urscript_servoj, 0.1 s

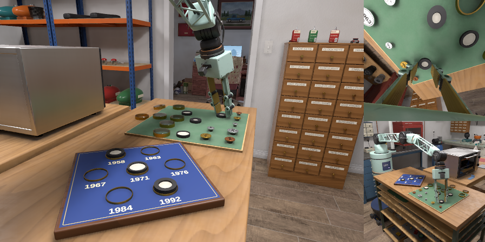R joints 3 80 28 -12 55 -144, 1233 -128 901, 28 -19 -94, 56 83 0, 50. Torso joints 219. Base. Camera 291 -255 1155, 90 29 -31, 32 -95 2
servoj([0.0570, 1.3912, 0.4891, -0.2136, 0.9686, -2.5108])
rq_move(182)
set_torso([0.219])
set_base([0.000, 0.000, 0.0000])

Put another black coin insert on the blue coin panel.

servoj([0.0569, 1.3918, 0.4881, -0.2135, 0.9692, -2.5109])
rq_move(197)
set_base([0.000, 0.000, -0.0001])
